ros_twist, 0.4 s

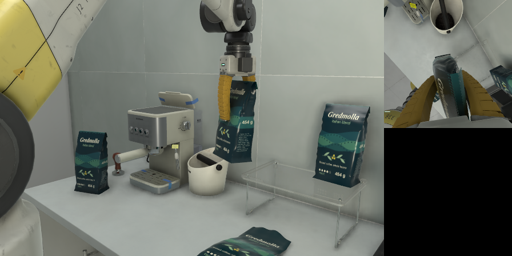R 628 -355 295, 0 1 -100, 36 -93 -1, 48. Camera -223 -204 438, 98 -3 -19, -4 -100 0

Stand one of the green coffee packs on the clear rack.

twist: {linear: {x: -0.072, y: -0.214, z: 0.018}, angular: {x: 0.01, y: 0.00, z: 0.57}}
gripper: {position: 0.044}
